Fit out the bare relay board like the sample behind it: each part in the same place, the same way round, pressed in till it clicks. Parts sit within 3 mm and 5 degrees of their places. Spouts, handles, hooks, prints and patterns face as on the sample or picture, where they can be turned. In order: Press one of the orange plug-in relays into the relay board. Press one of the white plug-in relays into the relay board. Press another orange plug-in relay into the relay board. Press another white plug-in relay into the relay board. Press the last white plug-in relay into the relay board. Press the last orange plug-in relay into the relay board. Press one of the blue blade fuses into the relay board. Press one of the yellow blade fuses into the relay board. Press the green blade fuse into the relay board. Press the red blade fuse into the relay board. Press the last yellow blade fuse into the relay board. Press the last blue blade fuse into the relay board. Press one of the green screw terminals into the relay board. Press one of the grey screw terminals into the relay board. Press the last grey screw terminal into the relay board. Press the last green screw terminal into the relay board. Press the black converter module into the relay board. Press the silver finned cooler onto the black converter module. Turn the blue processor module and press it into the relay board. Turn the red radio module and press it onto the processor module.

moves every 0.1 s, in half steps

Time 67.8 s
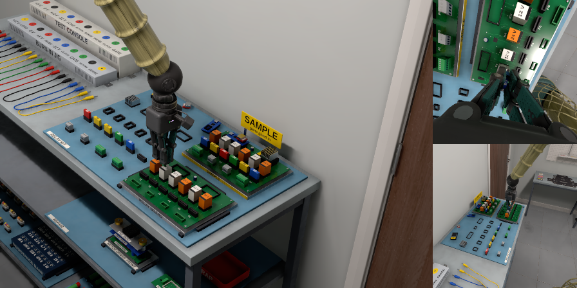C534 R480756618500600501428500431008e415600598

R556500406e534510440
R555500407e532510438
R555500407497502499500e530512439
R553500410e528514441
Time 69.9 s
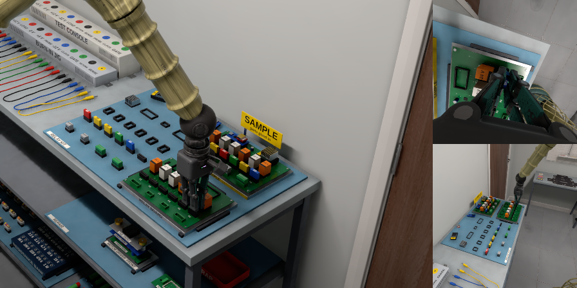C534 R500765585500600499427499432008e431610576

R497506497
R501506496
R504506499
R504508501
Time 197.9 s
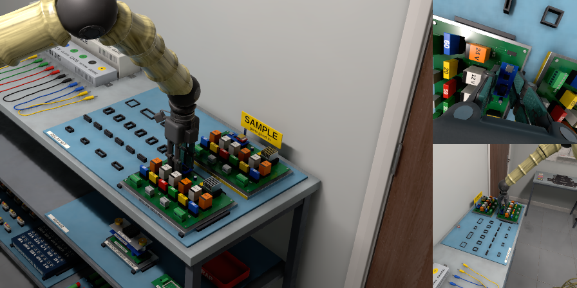C534 R490770630500600500573500568029e444630556

R499520498
R500530500
R500536500
R499544498
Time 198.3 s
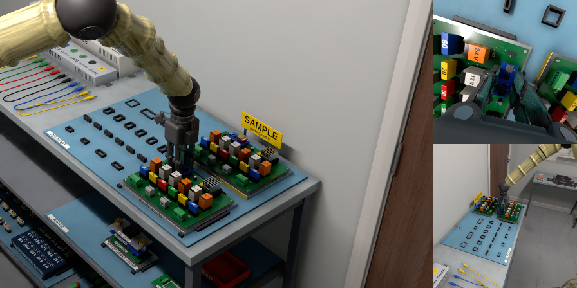C534 R490771630500600500573500568029e445631557

R499554498
R499556498
hold
R507508502
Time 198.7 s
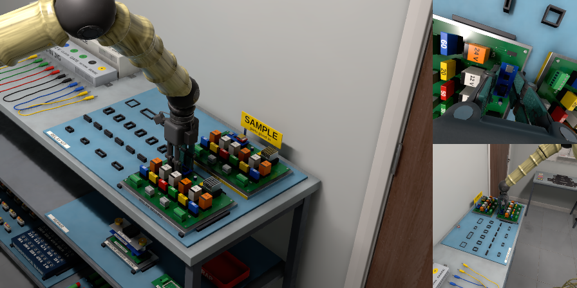C534 R490771630501600500573499568029e445631557

hold
hold
hold
hold
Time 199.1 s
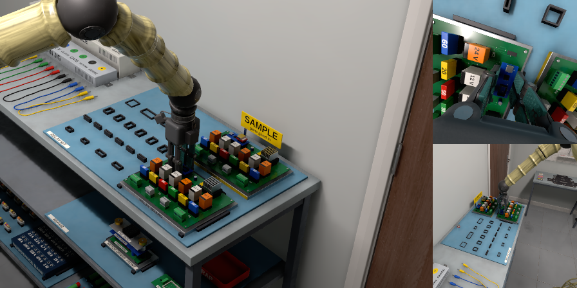C534 R491771630500600499573501568029e445631557

R504506501
R503504501
R501502502
hold
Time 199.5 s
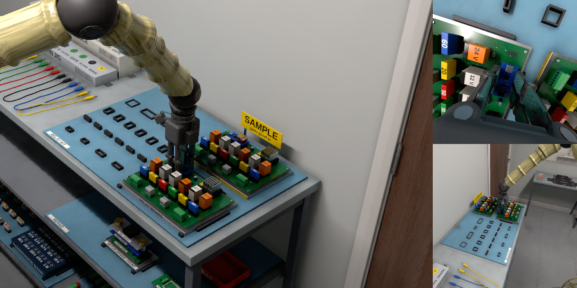C534 R491771630500600500573500568029e445630557

R500500500502500499500
R500498500
R500496500
hold
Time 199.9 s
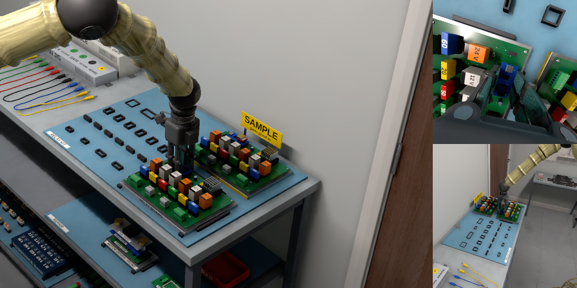C534 R491771630500600500573500568029e445630557

hold
hold
R498494501501500497510
R498494501499500498508
R498496501500500500500
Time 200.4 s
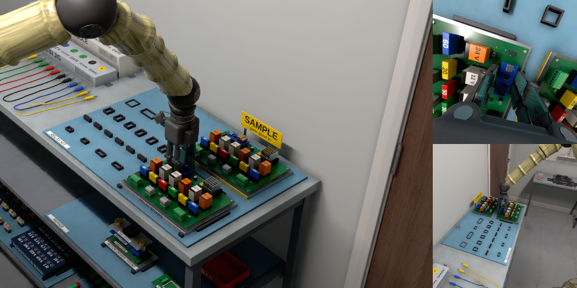C534 R491770630501600501573499568037e444629557

hold
R500496500
R500476500
R499456503
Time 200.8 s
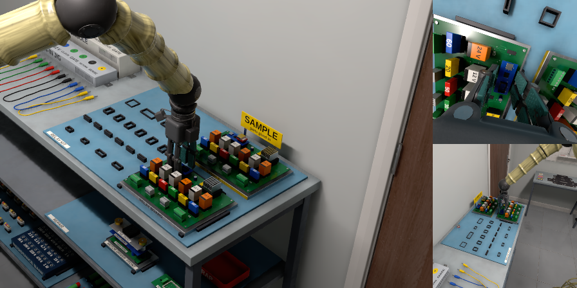C534 R491767630500600501573499568037e444629555

R498446507
R498452513500502500500
R499468528501514502500e496490508
R500484542503530503505
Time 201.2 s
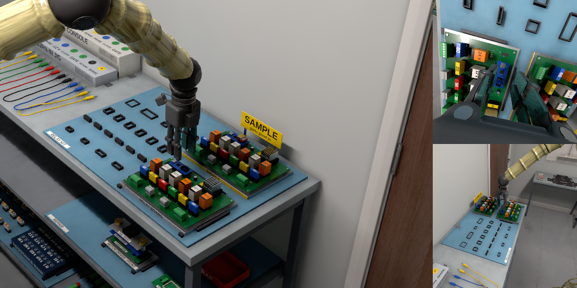C534 R490758635500600502578499563037e442624555

R501494557506546504500
R502498567510556505500
R502498578512562504500
R501498582511564502500
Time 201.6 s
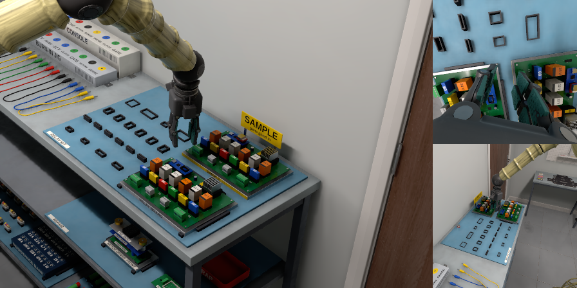C534 R491758649498600509597500525042e441624565

R502498584511562501500
R502498586512562498500
R502498584512562498500
R504498583512562498500
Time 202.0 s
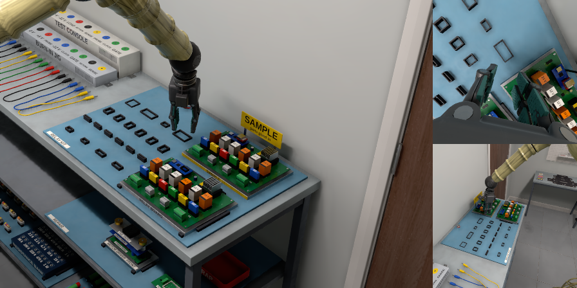C534 R492758668504598517598499479042e438622583

R504498583511562496500
R502500584511562494500
R504498583510562492500
R503498582509562490500
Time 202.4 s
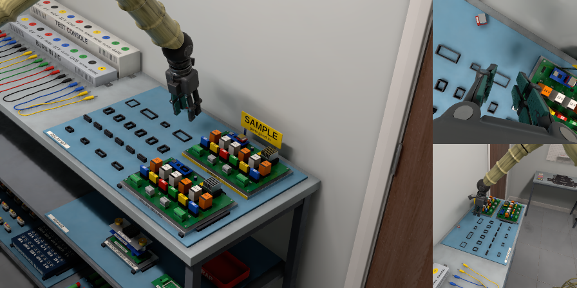C534 R492758685516597520578500437042e429619605

R503498582509562489500
R504496583507564489500
R503498582504564488500e409524640
R503498582504562488500e405538636
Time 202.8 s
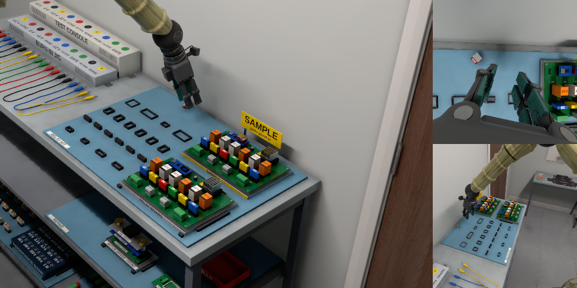C534 R493758703531594513540499408042e411621634

R503498577504562486500e400552632
R503498569502562487500e403564623
R502500554500560487500e415572603
R502500544500552487500
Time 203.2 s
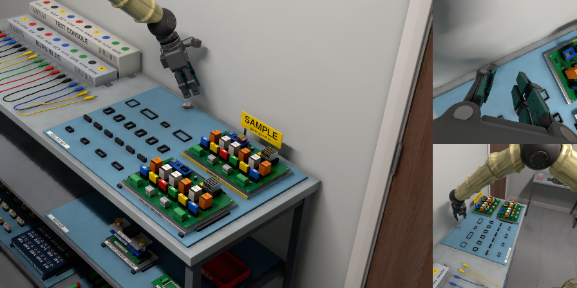C534 R493758717541591498497499400042e392634659

R501508540499530492500
R500512538
R502516523
R500518506
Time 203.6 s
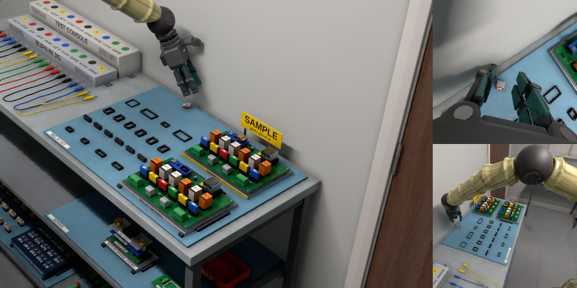C534 R493761723543590494488499401042e388644666

R500512500
R500506500
R500502500
hold
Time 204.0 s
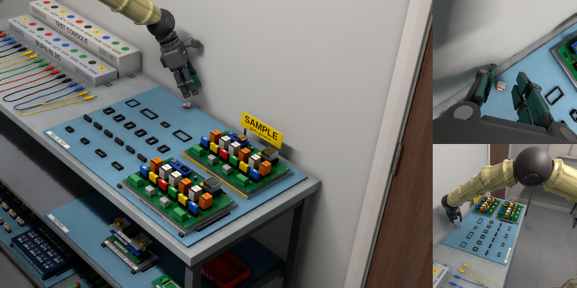C534 R493762723543590494488499401042e388645667

hold
R500502500
R499520498
R499538496
R499540498
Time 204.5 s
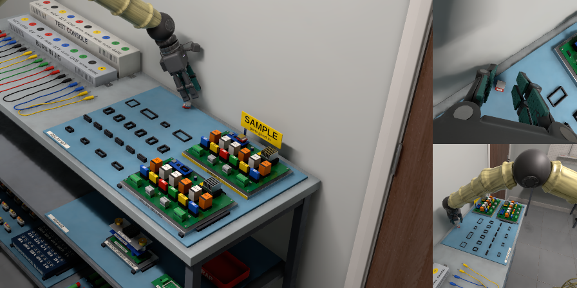C534 R493766723543590494488499401042e389648667

R498530501
R497524499
R497522499
R500516500
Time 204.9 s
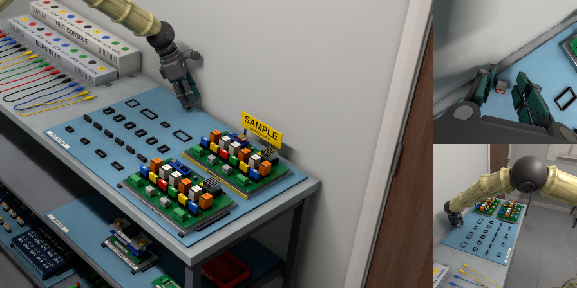C534 R493772723543590494488499401042e389652668

R500512500500502500460
R500506500500502500460
R498502501500500500460
R500498500500500500472
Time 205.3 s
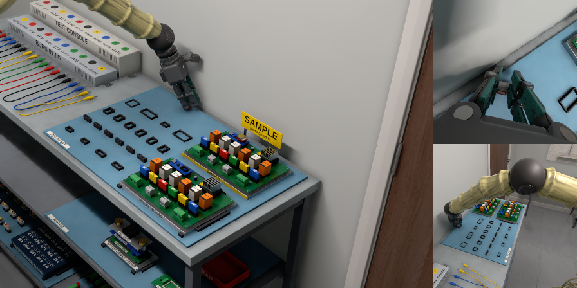C534 R493774723543590494488499401021e390653669

hold
hold
R500496500
R500478500
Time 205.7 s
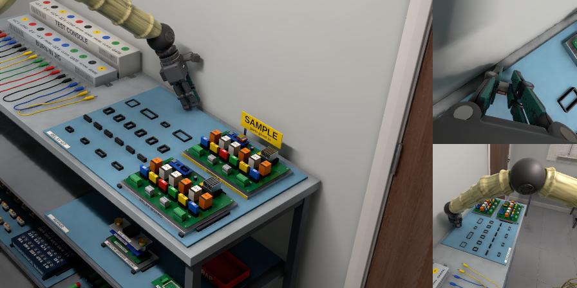C534 R493773723543590494487499401021e390653669

R499456498
R498436494
R498430488500498500500
R498444477500490500500
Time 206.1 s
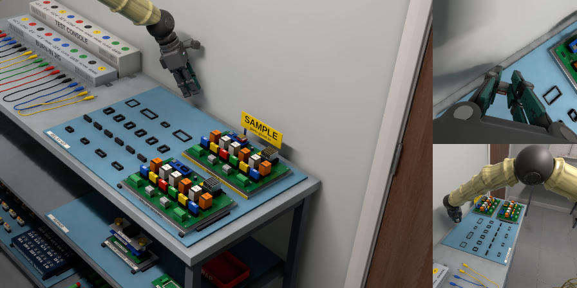C534 R493760721543590495489499401021e388644667

R500466462500478500500
R501484449501460502500
R501494441501446502500
R499498430501440502500
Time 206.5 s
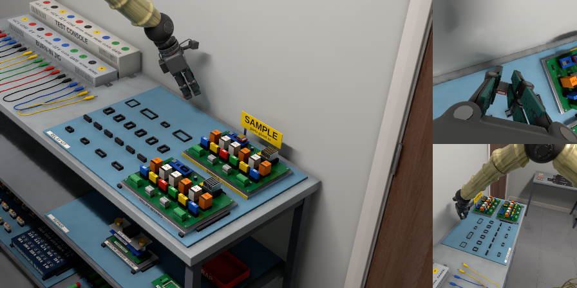C534 R494757710543590509521499402021e393629656

R498500420501436502500
R497500418501436502500
R497500418501438502500e596456357
R496500421499440503500e591472354
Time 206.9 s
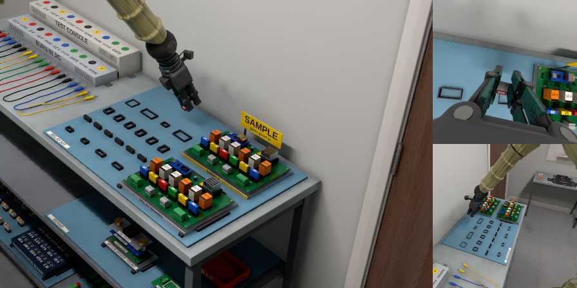C534 R493757693535590527562499422021e412616629

R497500423499442503500e592486345
R497500423501442502500e588500338
R498500422501442502500e581512337
R497502418501440502500e573526337
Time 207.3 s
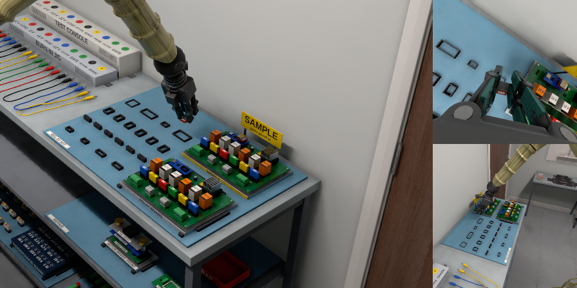C534 R493757676521590539589499455021e429615596

R499502418501438502500e562532343
R498502414501436502500e551538353
R497500412499436503500
R497500412499436503500
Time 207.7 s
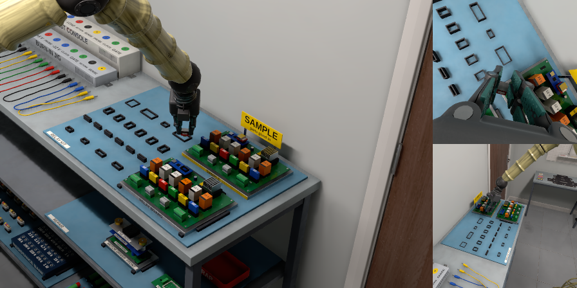C534 R492757658501590544600499501021e440622565

R499502411499436503500
R498502414501434502500
R496502417498434501500
R498500427498438501500
